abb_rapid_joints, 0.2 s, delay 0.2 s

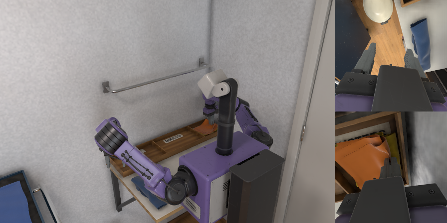R joints 107 30 24 35 -14 -87 17, 643 -491 51, 0 -12 -99, -3 -99 12, 2. L joints 157 33 16 106 -20 -75 16, 483 282 152, 0 0 -100, -49 -87 0, 64. Torso joints 678. Base. Camera -599 695 1001, 74 -50 -45, -57 -82 -3
T_ROB_R: MoveAbsJ [106.8,30.0,24.3,35.0,-14.5,-87.3,16.6], vmax, fine, tool0;
T_ROB_R: g_MoveTo 2.4;
T_ROB_L: MoveAbsJ [156.6,32.9,16.5,106.1,-19.9,-75.2,16.4], vmax, fine, tool0;
T_ROB_L: g_MoveTo 63.7;
Set_torso [677.6];
Set_base [0.0,0.0,0.0];

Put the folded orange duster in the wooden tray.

T_ROB_R: MoveAbsJ [105.7,29.9,24.1,35.3,-14.8,-85.4,16.2], vmax, fine, tool0;
T_ROB_R: g_MoveTo 5.0;
Set_base [0.3,0.0,0.0];
